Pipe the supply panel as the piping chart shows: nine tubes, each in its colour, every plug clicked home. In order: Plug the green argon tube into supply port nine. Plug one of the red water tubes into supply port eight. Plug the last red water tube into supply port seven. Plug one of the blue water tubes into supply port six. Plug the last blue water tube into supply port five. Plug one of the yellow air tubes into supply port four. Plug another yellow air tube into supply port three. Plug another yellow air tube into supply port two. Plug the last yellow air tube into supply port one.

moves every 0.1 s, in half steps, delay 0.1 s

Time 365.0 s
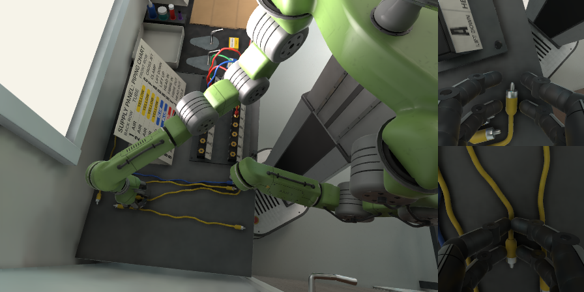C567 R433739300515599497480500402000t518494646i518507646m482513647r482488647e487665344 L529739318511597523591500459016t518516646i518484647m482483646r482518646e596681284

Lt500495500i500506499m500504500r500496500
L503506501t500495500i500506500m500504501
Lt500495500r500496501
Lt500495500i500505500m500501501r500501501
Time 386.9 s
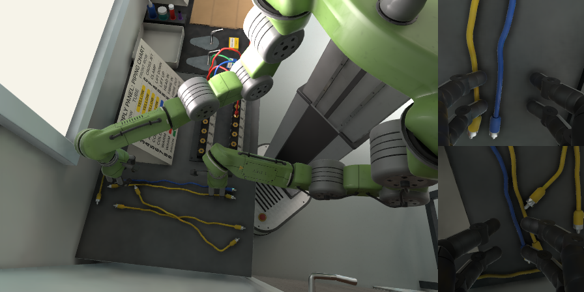C567 R422727318505600498472500404022t518481646i518519647m482519646r482481646e488661353 L502740313500600499504501600048t518528647i518464646m482463645r482527647e578677299

Li500501501m500502501
Li500504501m500505501
Li500505501m500507501r500502500
Li500507500m500508501r500501500
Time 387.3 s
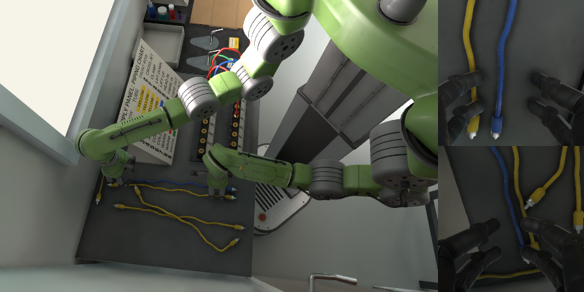C567 R422727318505600498472500404022t518481646i518519647m482519646r482481646e488661353 L502740313500600499504501600049t518528647i518463646m482462646r482528646e578677299

Li500506500m500508501
Li500505500m500508501
Lm500507500
L504502501m500506500
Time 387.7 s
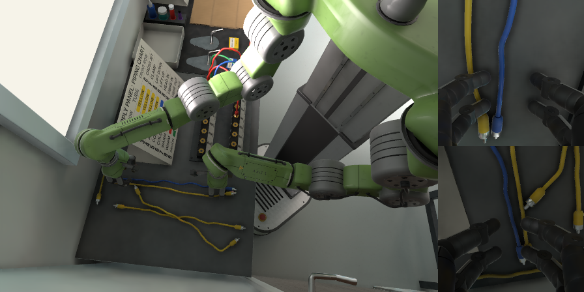C567 R422727318505600498472500404022t518481646i518519647m482519646r482481646e488661353 L502740313500600499504501600042t518528647i518470647m482469647r482528646e578677299

L504484501m500505500
L506464500t500497500i500503500m500505500r500497500
L520450498501500504500t500495500i500505500m500506500r500495500
L536450496502502506500t500495500i500505500m500506500
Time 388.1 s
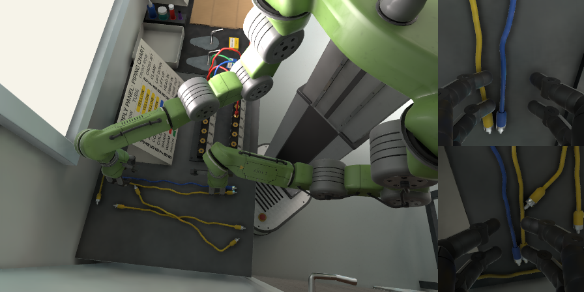C567 R422728318505600498472500404022t518481646i518519647m482519646r482481646e488662353 L503737313500600499504501600039t518528647i518472647m482475647r482528646e579676299

L541458497502502506500t500495500i500505500r500495500
L534468497502502506500t500495500i500505500r500495500
L520482498t500499500i500501500r500498500
Lt500494498i500509498m500510497r500492498
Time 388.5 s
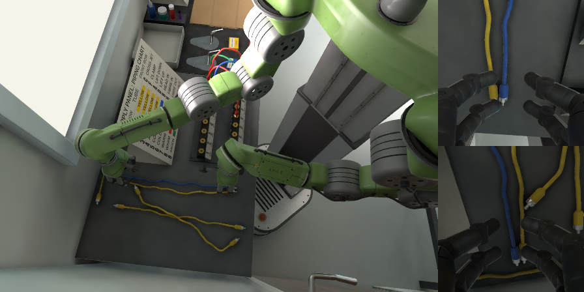C567 R422727318505600498472500404022t518481646i518519647m482519646r482481646e488661354 L509728312495600500505500600027t518521647i518478647m482480647r482522646e588673297

Lt500499500i500502500m500501500r500498500
Lm500499500
L502500499
hold
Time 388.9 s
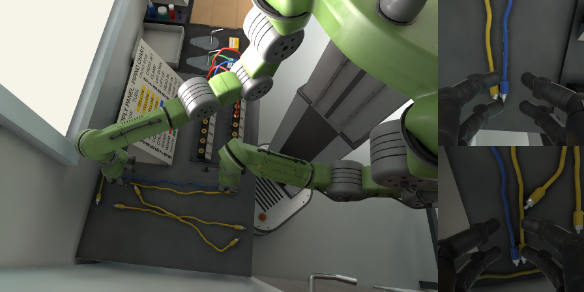C567 R422728318505600498472500404022t518481646i518519647m482519646r482481646e488661353 L510727312495600500506500600020t518518646i518482646m482483646r482518646e589673297

R504496499
R504496499
hold
hold
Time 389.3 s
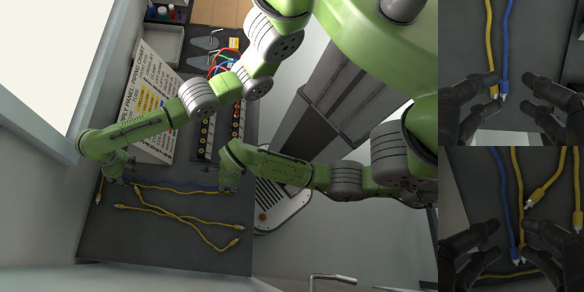C567 R422727318505600498472500404022t518481646i518519647m482519646r482481646e488661353 L510728312495600500506500600021t518519647i518481647m482481646r482519646e589673297

hold
L485514498499500498500t500495500i500505500m500505500r500496500
L467532495498500494500
L457540494498502494500t500495500i500505500r500495500
L459540495498502494500t500499500i500502500m500501500r500499500
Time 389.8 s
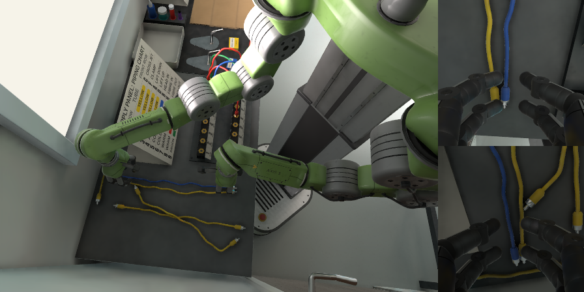C567 R422727318505600498472500404022t518481646i518519647m482519646r482481646e488661353 L507731312497600500506500600015t518515647i518484647m482484647r482516646e584674298

L474536497t500493498i500509497m500509497r500491497
L494530500t500499500i500501500m500502500r500498500
L504524501501500502500t500496498i500506498m500505498r500495498
L504518501t500502501i500497502m500497502r500502502
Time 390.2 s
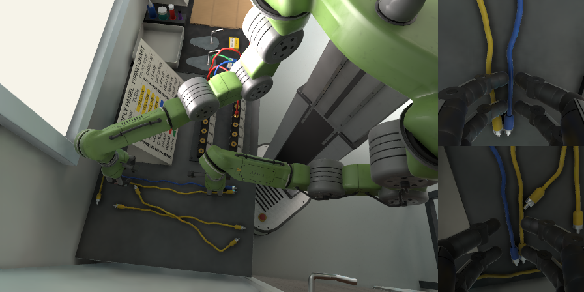C567 R422727318505600498472500404022t518481646i518519647m482519646r482481646e488661353 L501739311501600499507501600004t518510646i518490645m482490645r482510645e577676299

L502510499t500502501i500498501m500498501r500502501
Li500496501m500497502
Li500496501m500497501r500502501
Lt500499501i500501501m500501501r500499501
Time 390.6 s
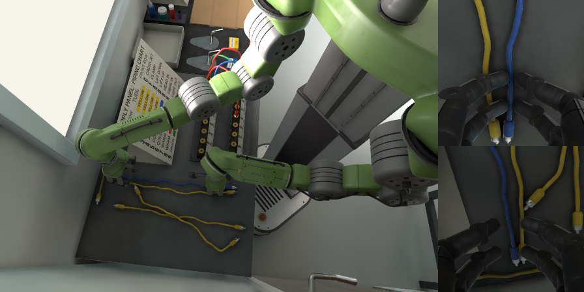C567 R422727318505600498472499404022t518481646i518519647m482519646r482481646e488661353 L501741311500600499506501600005t518511646i518489646m482489646r482511646e577677299

Lt500496501i500504501m500503501r500497501
Lm500504500r500496500
Lt500495500i500506500m500505500r500495500
Lt500494500i500506500m500506500r500495500
